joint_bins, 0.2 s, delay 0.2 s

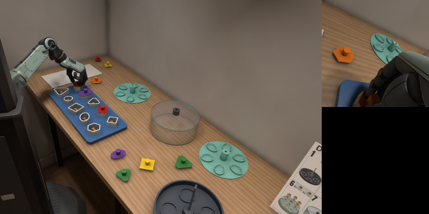R joints 36 -5 114 -31 -89 55, 362 -322 69, 1 0 -100, -10 -100 0, 11, tips 20 38 148, 30 68 150, 8 68 150, -13 51 67. Torso joints 773. Base. Camera -919 -326 812, 75 -31 -58, -31 -95 10

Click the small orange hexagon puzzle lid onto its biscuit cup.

128 128 129 128 127 128 33 128 128 128 128 129 128 128 129 128 128 128 128 128 128 128 128
